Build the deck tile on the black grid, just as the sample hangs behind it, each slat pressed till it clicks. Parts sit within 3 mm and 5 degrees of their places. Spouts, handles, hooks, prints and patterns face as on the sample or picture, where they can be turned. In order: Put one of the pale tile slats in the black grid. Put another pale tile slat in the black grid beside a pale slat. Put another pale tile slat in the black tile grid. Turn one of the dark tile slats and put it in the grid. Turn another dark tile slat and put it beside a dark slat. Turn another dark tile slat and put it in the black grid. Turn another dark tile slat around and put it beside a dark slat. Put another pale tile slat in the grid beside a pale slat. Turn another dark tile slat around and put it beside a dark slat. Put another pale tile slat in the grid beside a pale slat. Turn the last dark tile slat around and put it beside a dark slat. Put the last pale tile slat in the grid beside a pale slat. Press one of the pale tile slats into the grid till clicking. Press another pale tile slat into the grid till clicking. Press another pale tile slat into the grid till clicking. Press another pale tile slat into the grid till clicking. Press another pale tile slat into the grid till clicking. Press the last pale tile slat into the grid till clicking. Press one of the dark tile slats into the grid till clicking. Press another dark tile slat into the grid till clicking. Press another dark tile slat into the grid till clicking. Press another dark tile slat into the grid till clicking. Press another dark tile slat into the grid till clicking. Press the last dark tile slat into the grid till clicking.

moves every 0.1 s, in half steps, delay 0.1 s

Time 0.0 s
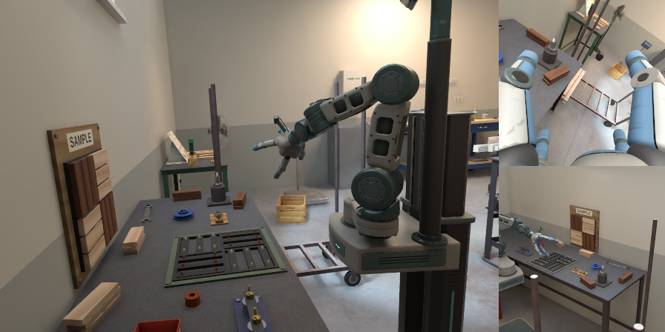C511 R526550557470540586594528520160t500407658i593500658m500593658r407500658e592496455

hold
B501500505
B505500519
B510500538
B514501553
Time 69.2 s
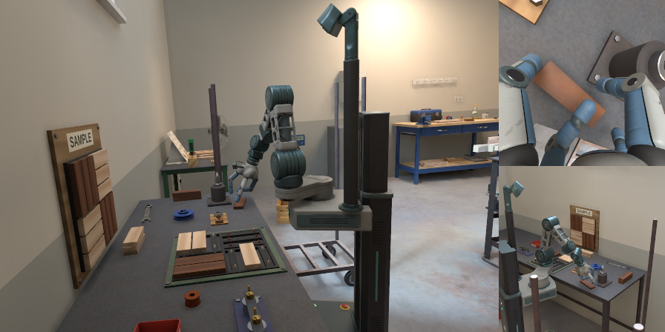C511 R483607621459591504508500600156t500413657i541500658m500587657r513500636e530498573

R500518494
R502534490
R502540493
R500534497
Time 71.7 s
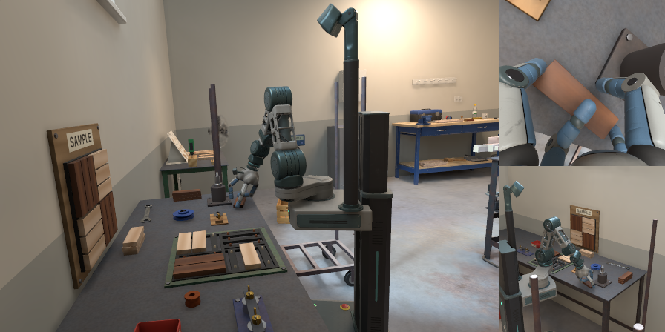C511 R483612618459591504509500600140t500420658i541500658m500579657r513500636e529498574

R489448438500474500500
R489458441500466500500
R490464443499462498500
R490468443499462498500
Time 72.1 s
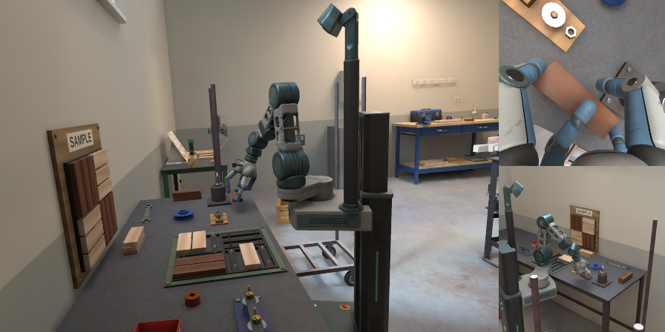C511 R481601605459591497491499600140t500420658i541500658m500579657r513500636e534496561

R493476440500462500500
R493482440498462501500
R493488437498462501500
R494494434500462500500
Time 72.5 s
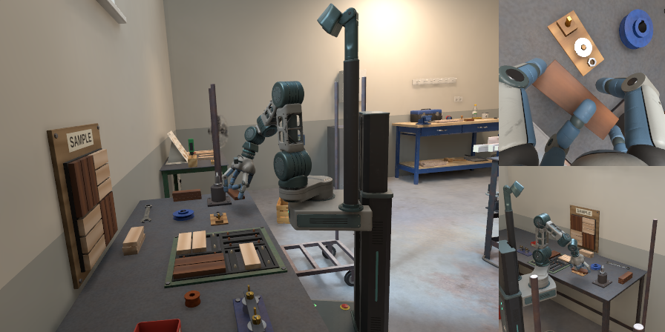C511 R479596592462591486464500593140t500420658i541500658m500579657r513500636e537495555

R498500433499462498500
R498500436499462498500
R498500436498462501500
R499500435498464501500
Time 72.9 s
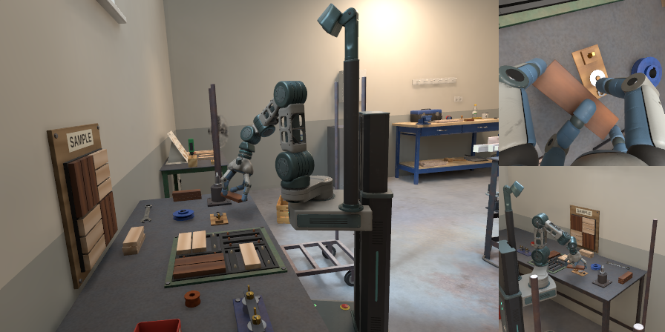C511 R478595578468592476439500580140t500420658i541500658m500579657r513500636e538495552

R502500432500464500500
R504500434500462500500
R504498434500462500500
R505498435499462498500
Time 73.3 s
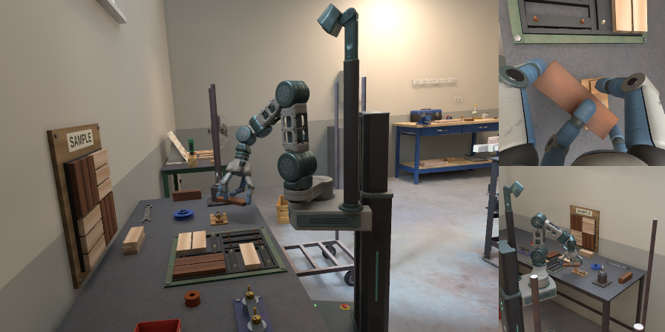C511 R479595564476592468420500560140t500420658i541500658m500579657r513500636e540495550

R506500434497462500500
R508500435498464501500
R509502434500464500500
R512506434500462500500
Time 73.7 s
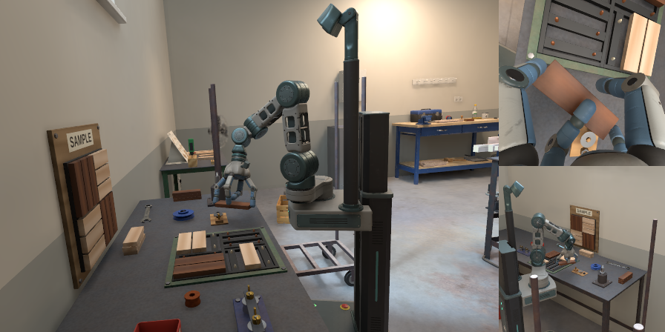C511 R480595549485591462407500536140t500420658i541500658m500579657r513500636e541496549

R513512436500462500500
R513514439498464501500
R515518437498464501500
R515522437499464498500e482510492
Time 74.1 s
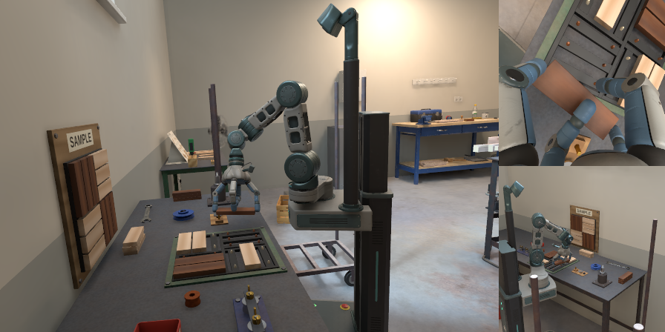C511 R483597536496591460400500509140t500420658i541500658m500579657r513500636e540496549

R517528430499468498500
R521532424500476500500
R518528438500486503500
R513520457
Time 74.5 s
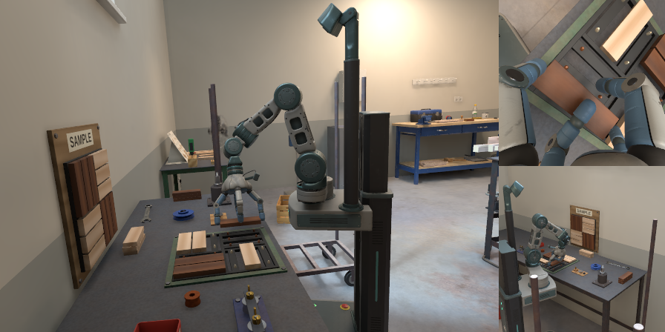C511 R487603521506591460401501486140t500420658i541500658m500579657r513500636e536498546

R507510478
hold
hold
hold
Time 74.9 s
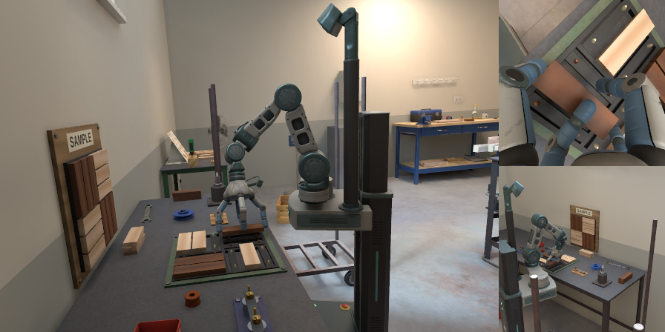C511 R489606514506591460401500483140t500420658i541500658m500579657r513500636e535499544

R500510500
R499520498502500499500
R499522498
R498518501
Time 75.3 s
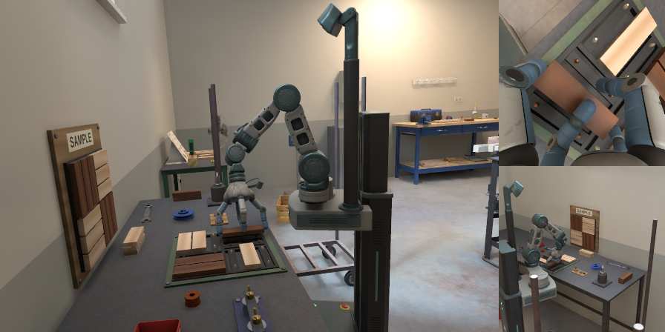C511 R489608514507591460401500483140t500420658i541500658m500579657r513500636e534499544

R501516502
R500514500501500502500
hold
hold
